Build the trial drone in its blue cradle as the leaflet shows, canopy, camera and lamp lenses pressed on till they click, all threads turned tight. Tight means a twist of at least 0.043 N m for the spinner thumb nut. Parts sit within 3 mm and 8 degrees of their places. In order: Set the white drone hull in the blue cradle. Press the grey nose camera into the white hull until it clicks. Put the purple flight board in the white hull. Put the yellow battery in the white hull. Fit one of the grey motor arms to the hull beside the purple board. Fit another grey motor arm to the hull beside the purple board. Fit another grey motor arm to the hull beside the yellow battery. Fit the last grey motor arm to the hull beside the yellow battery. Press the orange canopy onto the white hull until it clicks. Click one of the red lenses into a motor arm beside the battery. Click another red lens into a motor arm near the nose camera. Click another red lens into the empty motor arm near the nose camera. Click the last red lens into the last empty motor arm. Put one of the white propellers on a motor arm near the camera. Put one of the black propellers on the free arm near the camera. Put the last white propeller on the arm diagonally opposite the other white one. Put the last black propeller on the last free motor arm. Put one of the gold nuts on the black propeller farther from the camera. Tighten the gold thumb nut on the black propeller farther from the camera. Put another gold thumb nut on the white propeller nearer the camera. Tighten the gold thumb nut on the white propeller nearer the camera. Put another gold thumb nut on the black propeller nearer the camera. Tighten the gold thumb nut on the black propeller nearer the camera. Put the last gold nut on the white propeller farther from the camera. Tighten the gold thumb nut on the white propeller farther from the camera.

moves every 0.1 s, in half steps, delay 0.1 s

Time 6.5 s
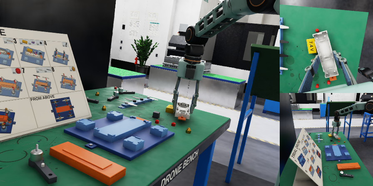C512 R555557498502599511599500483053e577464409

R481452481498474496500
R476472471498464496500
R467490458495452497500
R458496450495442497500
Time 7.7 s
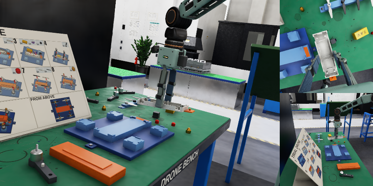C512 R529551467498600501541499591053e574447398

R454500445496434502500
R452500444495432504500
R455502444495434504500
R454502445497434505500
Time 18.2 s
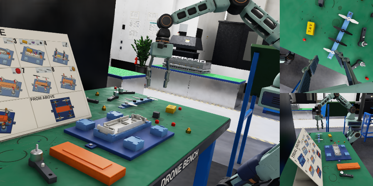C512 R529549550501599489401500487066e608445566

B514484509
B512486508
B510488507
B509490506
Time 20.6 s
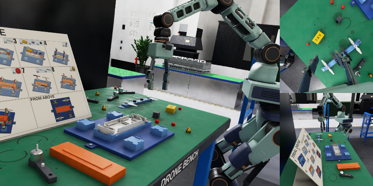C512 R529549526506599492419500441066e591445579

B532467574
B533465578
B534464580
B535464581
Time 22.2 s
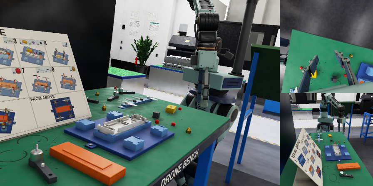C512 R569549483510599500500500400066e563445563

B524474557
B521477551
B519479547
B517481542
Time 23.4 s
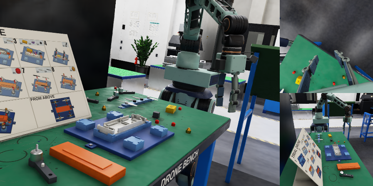C512 R587549479510599503528500404066e558445554

R494490501500508500500
R484480503500516502471
R468484503501532504500
R454494505501548504500
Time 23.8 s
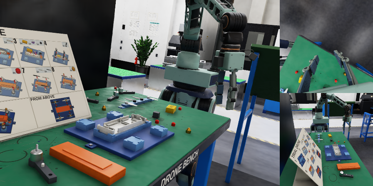C512 R583546479509600502515500401053e558443557

R442504507499562504500
R436506508499568504500
R434508506499570504500
R432510507497572505500
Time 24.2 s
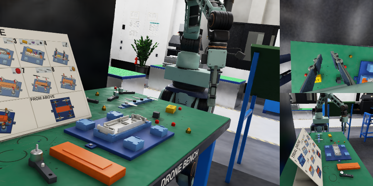C512 R570547481506600497465499406037e557438561

R433508509496572503500
R433506509496570503500
R434508506496570501500
R434510506494570499500
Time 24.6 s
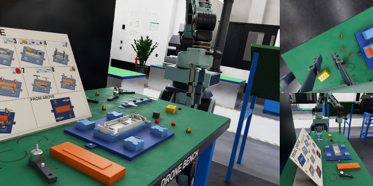C512 R555549483501600491421496439037e557435564

R433510509494572499500
R435508508494570499500
R436506508491570497500
R436508508491568495500
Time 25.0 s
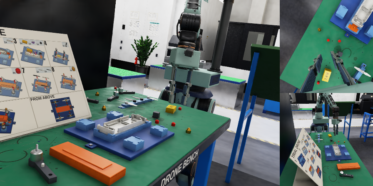C512 R540551484497599486401495489037e557433566

R440508508491562495500
R450510506493552497500
R462516504496540499500
R474522504496526499500
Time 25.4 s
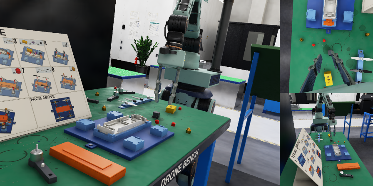C512 R529553486494598482404499529037e556434566

R486524502498514498500
R494520501
hold
R500504500
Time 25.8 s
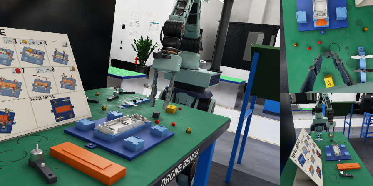C512 R527557486493598482407500536037e555435564

hold
hold
hold
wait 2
R498512500498502500500
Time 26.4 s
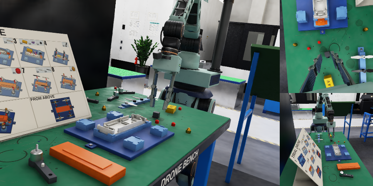C512 R527558486493598482406500535037e555435564

R496526501498502502500
R496532501
R498526498
R500520500
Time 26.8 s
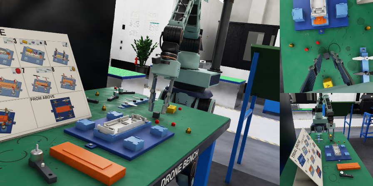C512 R526563486492598481407499536037e555438562

R500512500
hold
R500500500
R500500500500502500477
hold
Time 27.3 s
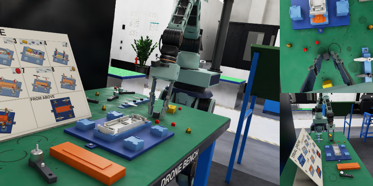C512 R526565486492598481407499536037e555439561

R500500500500500500500
hold
hold
hold
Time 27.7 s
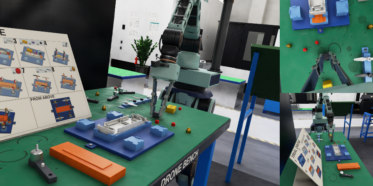C512 R526565486492598481407499537021e555439561

R500500500500500500492
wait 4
R499478496
R496456486500502500500
R484448466500506500500
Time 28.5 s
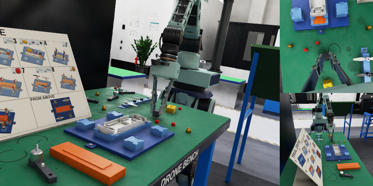C512 R526560485492598481407499537021e555437562

R474454441500510500500
R465464419502514500500
R459472405500516500500
R459484409498514500500
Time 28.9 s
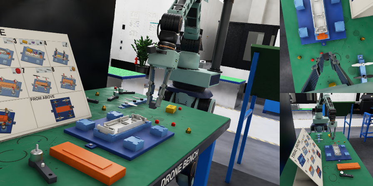C512 R519551468491598484411499546021e554447555

R465492423498512500500
R475502443496510503500
R482514462496506503500
R491518481
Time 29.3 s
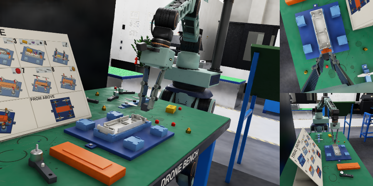C512 R513552456489598484415499552021e551462547

R497516494
R500510498
hold
R500500500
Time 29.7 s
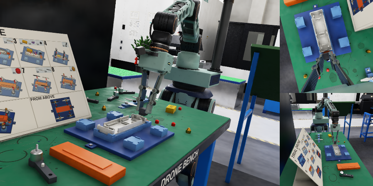C512 R513554455488598483415499552021e551464546

hold
hold
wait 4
R500502500500502500500
R498506498
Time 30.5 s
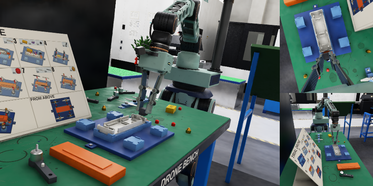C512 R513554455488598483415499553021e551464546

R496510499500502500500
R496510501
R498508500
R500510500
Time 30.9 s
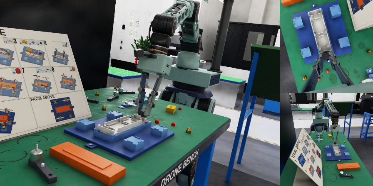C512 R512557455488598483416499554021e550465546

R500512500
R500510500
R500514500
R500518500
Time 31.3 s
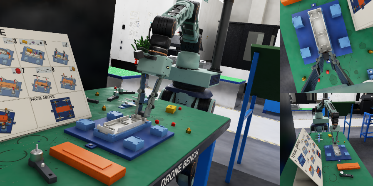C512 R512557455488598483416499554021e550466545

R500522500
R500526500
R500530500
hold
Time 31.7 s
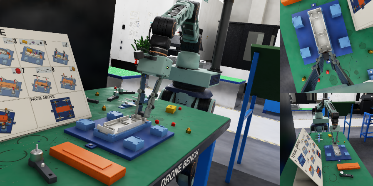C512 R512558455488598482416499554021e550466545

hold
R500518500
R500510500
R500504500
R500502500500500500510
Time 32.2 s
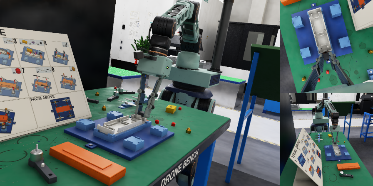C512 R512558455488598483416499554021e550466545

R500500500500500500509
hold
hold
R500496500
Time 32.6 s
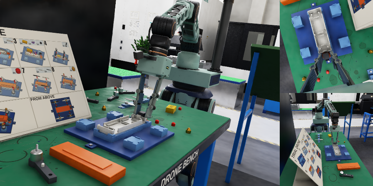C512 R512558455488598483416499554031e550466545

R500478500
R499456504
R491448518
R478456538498500500500
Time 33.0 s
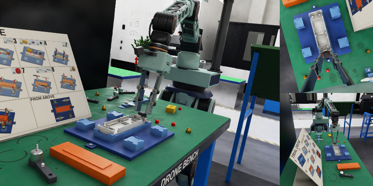C512 R512551455488598483416499554030e550460548

R460472565496498503500
R446482592496498503500
R438492605496498503500
R438498607496498503500
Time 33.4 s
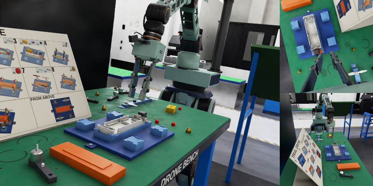C512 R502546472487597480415499553030e547443560

R437500609496500503500
R437500609496500501500
R434500608496498501500
R428500605496498503500
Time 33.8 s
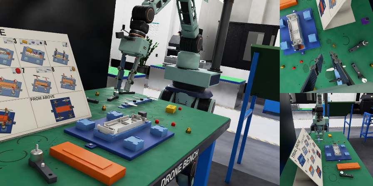C512 R488546496485596476415500552030e541432576

R418502596496498503500
R408502582496498503500
R396504557496500503500
R391506530496500503500
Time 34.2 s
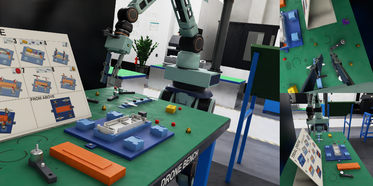C512 R469546516483594472414500551030e530431587

R388508496496498503500
R385508468494498503500
R390510445
R394510434496500503500
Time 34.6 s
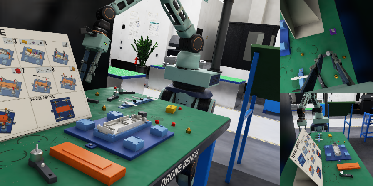C512 R444547513483593469413501550030e515446583

R409512438496500503500
R422514446495500505500
R440522455
R454536465
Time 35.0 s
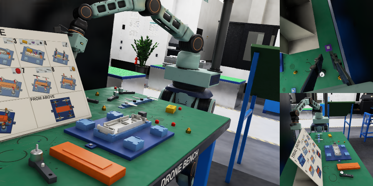C512 R425550501482593467413500549030e505472575

R470540478
R488532490
R497516494
hold
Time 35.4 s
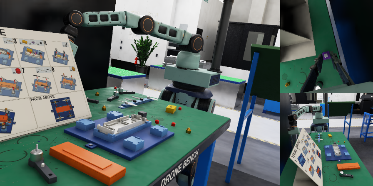C512 R420557497481592467413500549030e503486573

R500504498
R500500500
hold
hold
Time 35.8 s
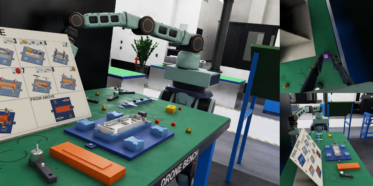C512 R420558497481592466413500549030e503486573

hold
hold
R504512499
R508524499500502502500
R506526499
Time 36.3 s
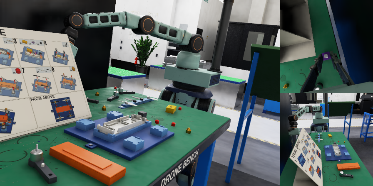C512 R420560497481592466413500550030e504484573

R502520500
R500518500
R502512500
hold
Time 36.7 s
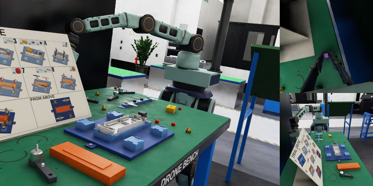C512 R421564497480592467413499550030e504484573

R500500500
hold
R500500500500500500478
hold
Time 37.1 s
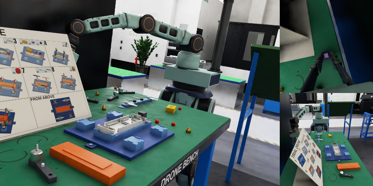C512 R421565497480592467413499550030e504484573

hold
hold
hold
hold
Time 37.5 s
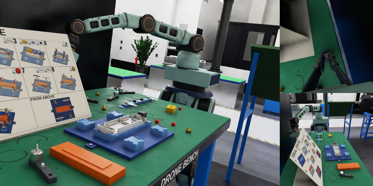C512 R421564497480592467413499550015e504484573

hold
hold
R500484500
R503466504
R516450514
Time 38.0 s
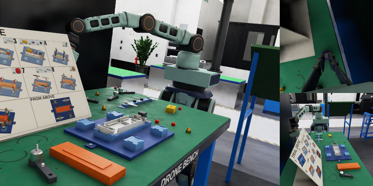C512 R421561497480592467413499550015e504481573

R530444524
R544440535
R551440542
R549448539
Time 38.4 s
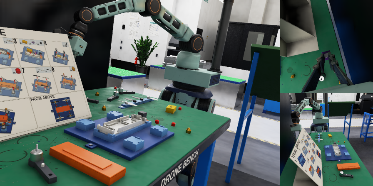C512 R430548505479592466414499550015e510456580

R539462530
R526478520
R514486514
R507494507
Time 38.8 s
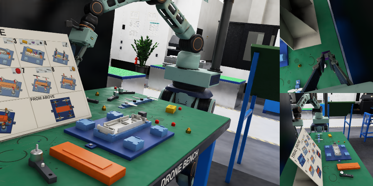C512 R436542510479592466414499550015e515446584

hold
hold
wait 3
B500501500
B500503500
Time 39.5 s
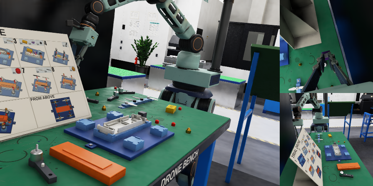C512 R436542510480592467414499550015e515446584

B500505499
B500508498
B500510497
B500512496
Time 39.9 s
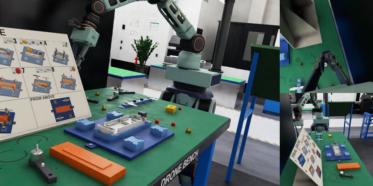C512 R438542509480592467414499551015e518446582

B500514496
B500517496
B499519495
B499520494
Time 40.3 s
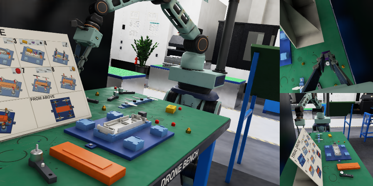C512 R442542507479592467414499552015e523446580

B500522494
B500524494
B499526493
B499527493
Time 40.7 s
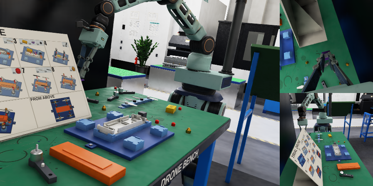C512 R449542505479592467415499553015e531446575

B500529492
B500530492
B499532491
B499533491
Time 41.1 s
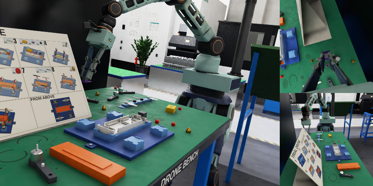C512 R457542501478592468417499555015e541446570

B500535491
B500536490
B499536490
B499537490
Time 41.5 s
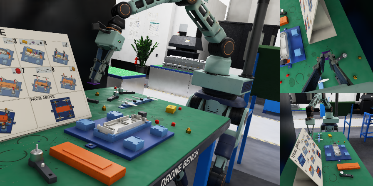C512 R467542497477592469418499558015e553446563

B500538490
B500539489
B499539489
B499539489
